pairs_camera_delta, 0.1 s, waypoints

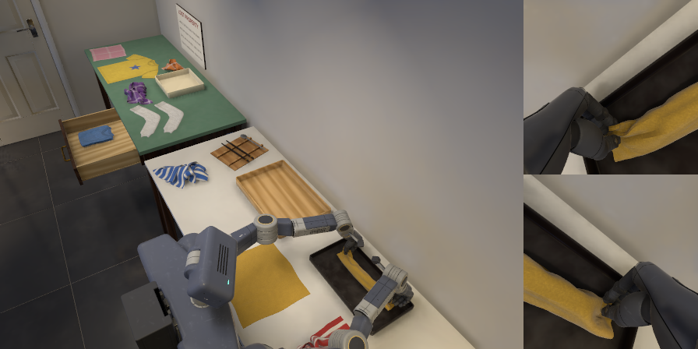R 505 484 1458, -18 80 57, 84 -17 51, 0, tips 13 40 125, 22 51 126, 3 50 126, -12 47 121, -28 49 109. L 378 337 1623, -18 80 57, -84 17 -51, 0, tips 13 -35 124, 23 -48 125, 4 -47 125, -12 -47 122, -28 -85 109. Base. Camera 2159, 0 -75 -66

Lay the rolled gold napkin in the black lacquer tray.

R: position x=+2 y=+0 z=+1 rotation rx=+0.1 ry=+0.3 rz=-0.3 thumb thumb_x=+4 thumb_y=+21 thumb_z=-9 index index_x=-2 index_y=-13 index_z=-6 middle middle_x=+2 middle_y=-7 middle_z=-4 ring ring_x=+0 ring_y=+0 ring_z=+0 little little_x=+0 little_y=+1 little_z=+0 | L: position x=+1 y=+0 z=+1 rotation rx=+0.5 ry=+0.2 rz=-0.3 thumb thumb_x=+3 thumb_y=-16 thumb_z=-5 index index_x=-2 index_y=+10 index_z=-4 middle middle_x=+1 middle_y=+6 middle_z=-3 ring ring_x=+0 ring_y=-1 ring_z=+0 little little_x=+0 little_y=+0 little_z=+0 | base forward=+0 left=+0 turn_left=+0.0
